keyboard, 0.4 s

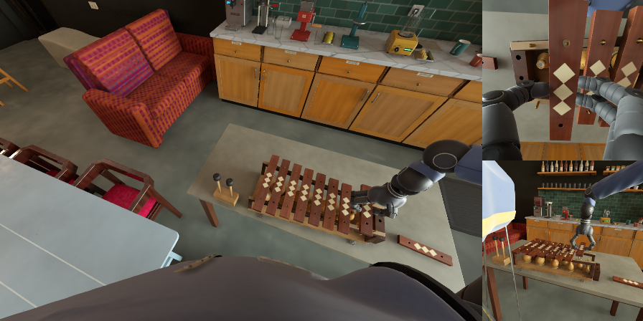R 517 742 270, 0 100 1, -92 0 39, 37, tips 0 -29 158, 15 30 160, -15 30 160. Base. Camera 929, -1 82 58, 100 1 0

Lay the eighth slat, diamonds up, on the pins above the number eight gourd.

> a1 f1 w1 x15
